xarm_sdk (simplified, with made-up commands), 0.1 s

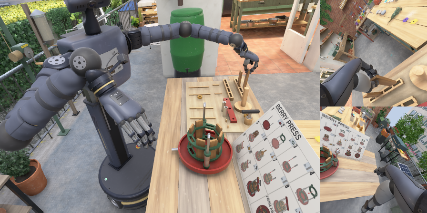R 538 -289 387, 0 0 -100, 100 0 0, 96, tips 15 -12 123, 21 106 124, 4 106 125, -13 107 122, -28 104 102. L 642 573 208, -9 15 -98, -86 -51 0, 5, tips 15 -37 125, 25 -56 126, 6 -58 125, -10 -41 57, -22 -41 51. Base. Camera 842 -534 745, -51 62 -59, 81 58 -10
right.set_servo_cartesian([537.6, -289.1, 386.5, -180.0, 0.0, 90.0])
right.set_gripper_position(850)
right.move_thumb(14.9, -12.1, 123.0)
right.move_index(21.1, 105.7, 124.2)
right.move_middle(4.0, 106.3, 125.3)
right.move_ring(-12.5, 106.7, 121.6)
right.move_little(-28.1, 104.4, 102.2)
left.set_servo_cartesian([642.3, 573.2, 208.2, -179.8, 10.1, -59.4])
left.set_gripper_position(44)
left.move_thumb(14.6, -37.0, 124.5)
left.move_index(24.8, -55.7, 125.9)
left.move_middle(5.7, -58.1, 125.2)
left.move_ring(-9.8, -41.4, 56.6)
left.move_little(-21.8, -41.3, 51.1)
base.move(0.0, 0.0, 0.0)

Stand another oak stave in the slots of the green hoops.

right.set_servo_cartesian([537.6, -289.4, 386.5, -180.0, 0.0, 90.0])
right.move_thumb(14.9, -12.0, 123.1)
left.set_servo_cartesian([645.2, 555.7, 266.0, -179.8, 10.1, -61.9])
left.set_gripper_position(0)
left.move_thumb(17.7, -54.0, 118.5)
left.move_index(21.9, -45.0, 121.9)
left.move_middle(5.4, -50.9, 122.1)
left.move_ring(-9.8, -43.4, 55.6)
left.move_little(-21.5, -41.5, 50.7)
